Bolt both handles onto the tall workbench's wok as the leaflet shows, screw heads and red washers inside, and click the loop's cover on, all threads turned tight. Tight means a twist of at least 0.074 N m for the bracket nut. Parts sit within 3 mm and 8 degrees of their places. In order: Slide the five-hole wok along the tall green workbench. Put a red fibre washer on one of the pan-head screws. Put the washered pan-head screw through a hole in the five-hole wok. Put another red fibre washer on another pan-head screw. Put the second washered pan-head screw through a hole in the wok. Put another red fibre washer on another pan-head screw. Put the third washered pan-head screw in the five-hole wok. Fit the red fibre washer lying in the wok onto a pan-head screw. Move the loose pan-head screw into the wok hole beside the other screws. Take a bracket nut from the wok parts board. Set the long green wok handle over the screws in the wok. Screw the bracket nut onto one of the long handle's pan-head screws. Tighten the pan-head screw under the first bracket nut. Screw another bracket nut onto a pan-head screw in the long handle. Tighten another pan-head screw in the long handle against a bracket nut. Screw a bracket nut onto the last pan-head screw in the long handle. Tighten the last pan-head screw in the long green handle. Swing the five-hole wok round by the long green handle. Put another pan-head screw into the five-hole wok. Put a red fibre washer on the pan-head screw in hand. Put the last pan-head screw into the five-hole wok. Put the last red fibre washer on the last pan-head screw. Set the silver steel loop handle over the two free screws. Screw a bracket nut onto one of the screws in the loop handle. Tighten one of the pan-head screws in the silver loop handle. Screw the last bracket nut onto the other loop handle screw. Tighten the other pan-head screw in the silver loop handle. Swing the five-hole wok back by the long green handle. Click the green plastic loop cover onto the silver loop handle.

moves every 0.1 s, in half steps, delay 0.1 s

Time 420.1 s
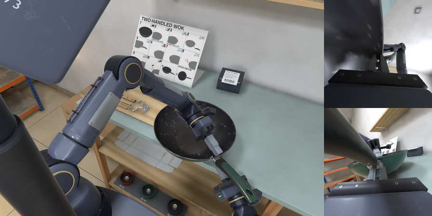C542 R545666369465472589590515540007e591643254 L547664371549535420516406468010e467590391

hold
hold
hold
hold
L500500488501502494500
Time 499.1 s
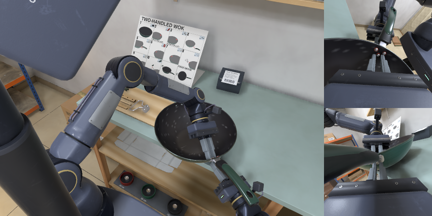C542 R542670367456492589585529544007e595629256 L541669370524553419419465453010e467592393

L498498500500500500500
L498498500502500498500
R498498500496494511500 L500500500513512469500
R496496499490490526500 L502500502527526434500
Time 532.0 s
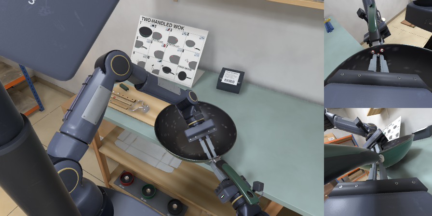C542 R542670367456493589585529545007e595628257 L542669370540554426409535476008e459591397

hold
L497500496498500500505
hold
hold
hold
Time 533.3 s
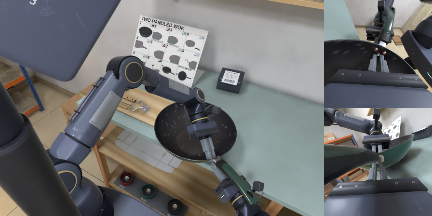C542 R542670367456493589585529545007e595628257 L541669370525553419418466453009e469591391

hold
hold
hold
L500498498
L499500496
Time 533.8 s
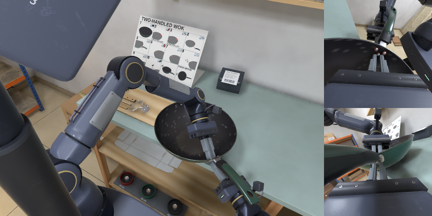C542 R542670367456493589585529544007e595628257 L541669370524554419419465452009e469591391

hold
hold
hold
L498500498500500500497
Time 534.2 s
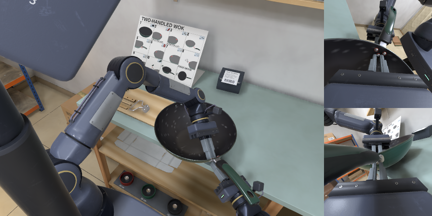C542 R542670367456493589585529544007e595628257 L541669370524554419419465452009e469591391

hold
hold
hold
L500500498503502493500
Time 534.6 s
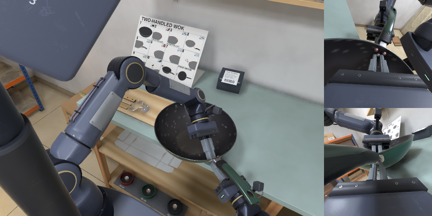C542 R542670367456493589585529544007e595628257 L541669370524553419419465453008e469591391

L502500498514514463500
L502500500528528428500
L504500499537536410500
L504498499537536412500
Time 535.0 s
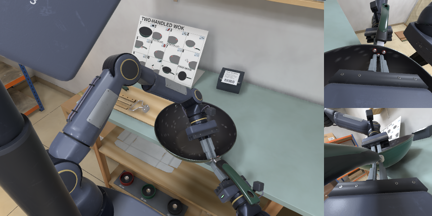C542 R542670367456493589585529545007e595628257 L542669370532554422408499461008e465590393

L502498500524524443500
hold
L498500498501502496500
hold
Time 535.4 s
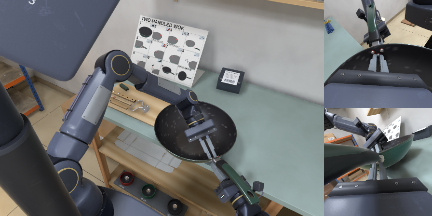C542 R542670367456493589585529544007e595628257 L542669370540553425409535477008e459590397

hold
L498500498500500500505
hold
hold
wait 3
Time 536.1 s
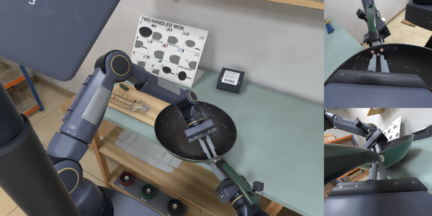C542 R542670367456493589585529544007e595628257 L542669370540553425409535476013e459591397

L496498499497498507500
L494498501486486537500
L492496501472472570496
L492496499465464590500
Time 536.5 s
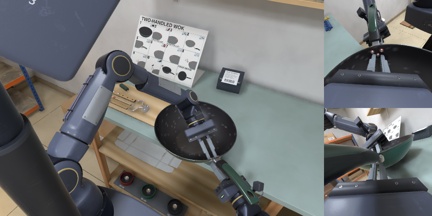C542 R542670367456493589585529545007e595628257 L542669370537554424407524472013e460590396

L491498497465464588500
L495498497478476557500
L496498499492490522500
L498498500498498502500
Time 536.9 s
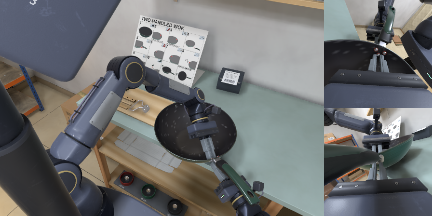C542 R542670367456493589585529544007e595628257 L541669370525553419419466453009e469591391

L498498500500500500500
hold
hold
L498500498
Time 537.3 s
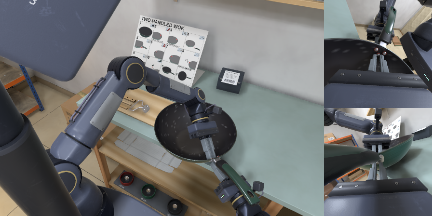C542 R542670367456493589585529544007e595628257 L541669370524553419419464453009e469591391

L499500496
hold
hold
hold
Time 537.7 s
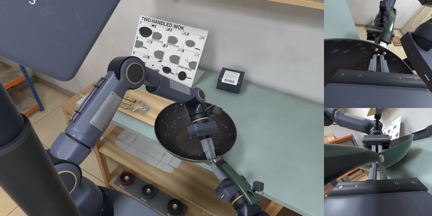C542 R542670367456493589585529544007e595628257 L541669370524553419419465453009e469591391

L498500498500500500497
hold
hold
hold
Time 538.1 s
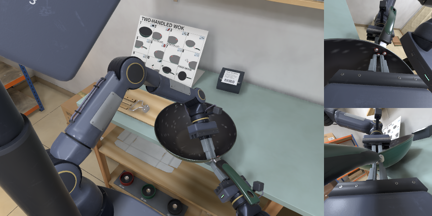C542 R542670367456493589585529544007e595628257 L541669370524553419419465453009e470591391

hold
hold
L500500498503502493500
L502500500516514463500
L502500500528528428500e460494524
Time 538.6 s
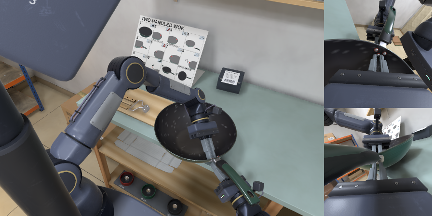C542 R542670367456493589585529544007e595628257 L541669370525554419417469454008e469591391

L504500499535536410500
L504498499535534412500
L502498500524522443500
L500498498510510476500
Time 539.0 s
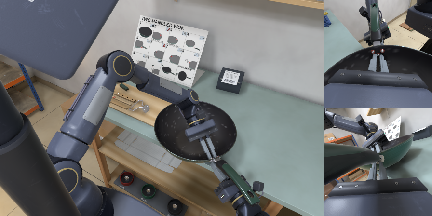C542 R542670367456493589585529545007e595628257 L542669370539553425408531474008e460590396

L498500498
hold
L498500498500500500505
hold
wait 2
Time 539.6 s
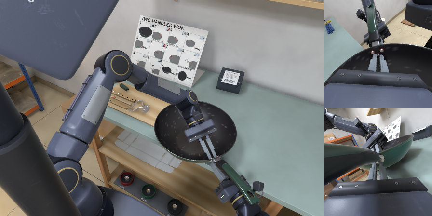C542 R542670367456493589585529544007e595628257 L542669370540553425409535477008e458591397

hold
hold
L496498501499498506500
L494498501486484537500
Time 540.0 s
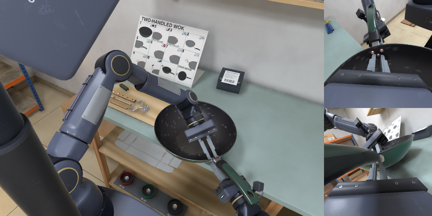C542 R542670367456493589585529545007e595628257 L542669370540553425409535477013e459591397

L492498501472472570496
L492496499464464592500
L491498497463464590500
L493498497476476559500
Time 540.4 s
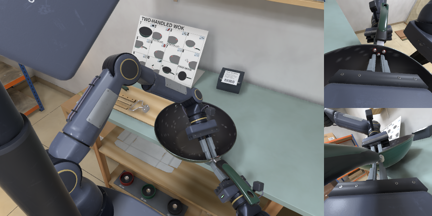C542 R542670367456493589585529545007e595628257 L541669371528555421412482457013e465590393

L496498499
hold
hold
hold
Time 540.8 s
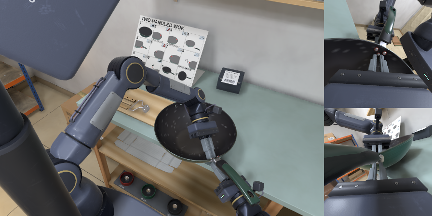C542 R542670367456493589585529544007e595628257 L541669370524553419419464453008e469591391

hold
L499500496
hold
L499502494
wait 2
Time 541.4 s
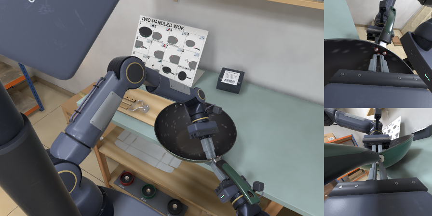C542 R542670367456493589585529544007e595628257 L541669370524553419419465453009e469591391

L500500498500500500497
hold
hold
hold
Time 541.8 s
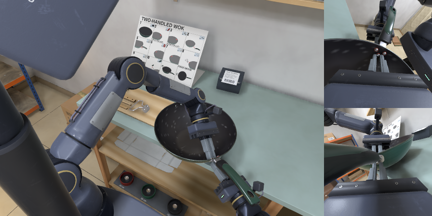C542 R542670367456493589585529544007e595628257 L541669370524553419419465453009e469591391

L500500498503502493500
L502500498516514463500
L504500499528526428500
L504500499536536408500
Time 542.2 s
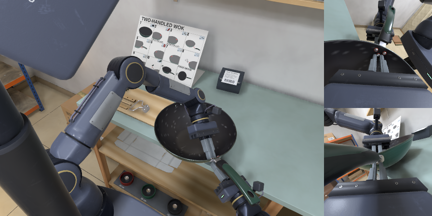C542 R542670367456493589585529544007e595628257 L541669370526554420415474455008e468591392

L504498499535536412500
L502498498524524443500
hold
hold
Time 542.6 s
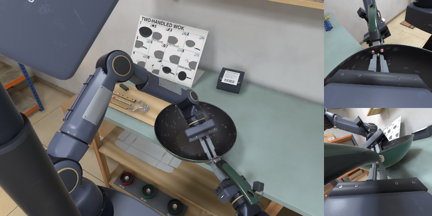C542 R542670367456493589585529544007e595628257 L542669370539553425409533476008e459590397

L498500498500500500500
hold
hold
L498500498500500500505
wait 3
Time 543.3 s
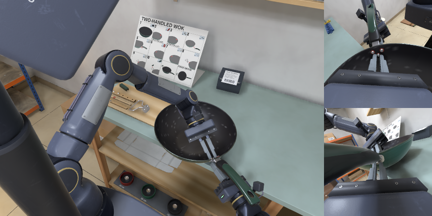C542 R542670367456493589585529544007e595628257 L543669370540553425409535477008e459591397

L498498498497496507500
L494498501484484537500
L492498501472472570496
L492498499465464590500
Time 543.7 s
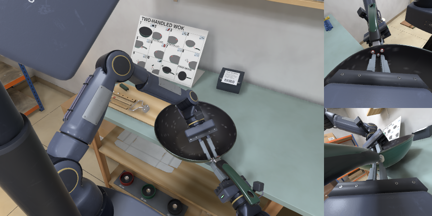C542 R542670367456493589585529545007e595628257 L542669370538554424407524471013e460590396

L491496497465466588500
L495496497478476557500
L498498498490490524500
hold
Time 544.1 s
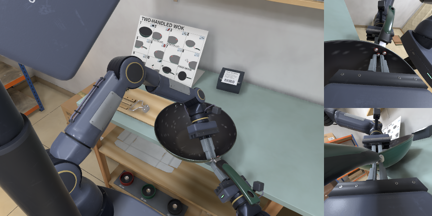C542 R542670367456493589585529544007e595628257 L541669370524553419418466453009e469591391

hold
hold
hold
L498500498
hold
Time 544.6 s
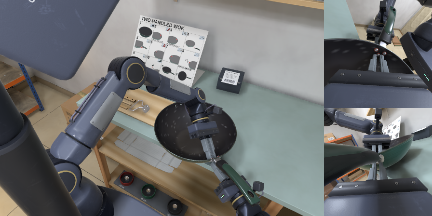C542 R542670367456493589585529544007e595628257 L541669370524553419419464453009e470591391

L500500498
hold
R498498498 L498498498
hold
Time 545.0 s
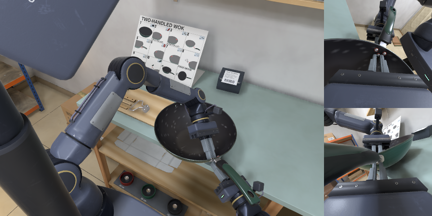C542 R542670367456493589585529544007e595628257 L541669370524553419419464453009e470591391

hold
hold
hold
R496498501 L498498500500500500505
hold
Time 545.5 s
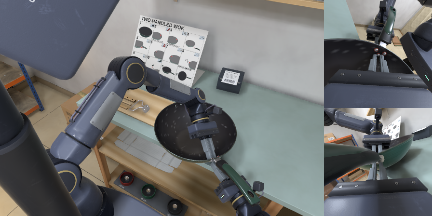C542 R542670367456493589585529544007e595628257 L541669370524553419419464453009e470591391

L496498501
R496498499 L496498503502500498500
L496498503502500498504
L498498500500500500496
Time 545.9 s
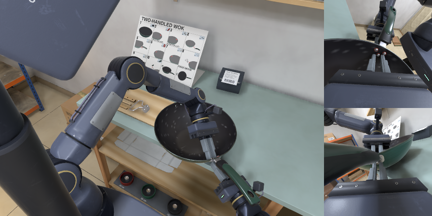C542 R542670367456493589585529544007e595628257 L541669370524553419419465453014e469591391

L498498498
hold
hold
hold
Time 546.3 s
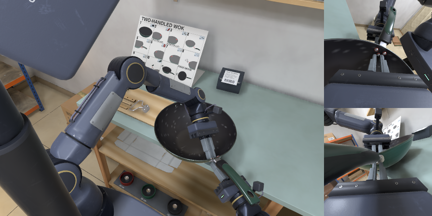C542 R542670367456493589585529544007e595628257 L541669370524553419419465453010e469591391

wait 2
L498500498
L497500496
L499500496
L499498496
hold
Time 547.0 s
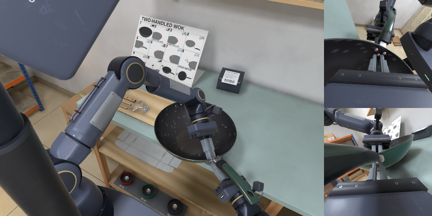C542 R542670367456493589585529544007e595628257 L541669370524553419419465453010e470591391

R496498501 L498498498500500500497
hold
L498500498
hold
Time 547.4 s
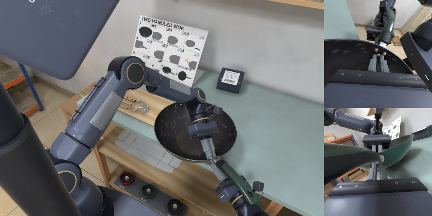C542 R542670367456493589585529544007e595628257 L541669370524553419419464453009e470591391

hold
L498500498502500498497
L498500498503502493500
L500500500516514463500
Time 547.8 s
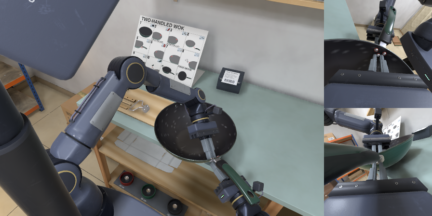C542 R542670367456493589585529544007e595628257 L541669370524554419419465453008e470591391

L502500500528528428500
L504500501536536408500
L504498499535536414500
L502498500526524442500
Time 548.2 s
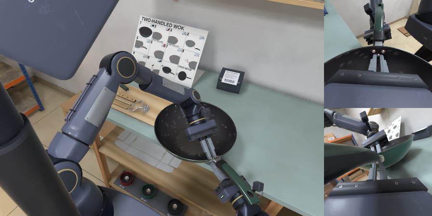C542 R542670367456493589585529544007e595628257 L542669370536554424407517468008e463589394

L500500498510510478500
hold
L498500498
L498500498500500500506
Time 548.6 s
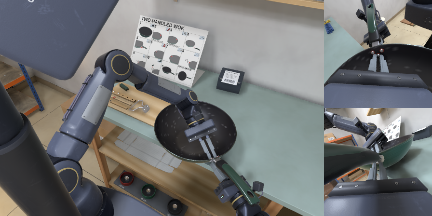C542 R542670367456493589585529544007e595628257 L542669370540554425409535477008e459590397

hold
hold
hold
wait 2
L498498500497498507500
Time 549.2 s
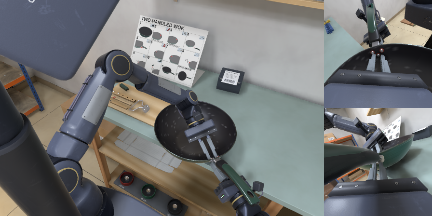C542 R542670367456493589585529545007e595628257 L542669370540554425409535477014e459590397

L494498501484484537500
L492498501472470570495
L490498500465464590500
L491498497465466588500
